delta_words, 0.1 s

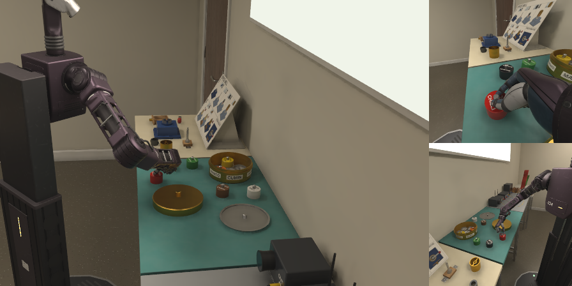R -194 835 1623, -58 76 28, 44 0 90, 3, tips 13 27 105, 13 50 106, 6 37 62, -8 34 55, -18 32 50. Base. Camera 883, 2 40 92, 100 -5 0

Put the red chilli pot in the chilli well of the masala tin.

R up 15 close 3t500507498i501494498m500500498r500500498l501501498 B500500500
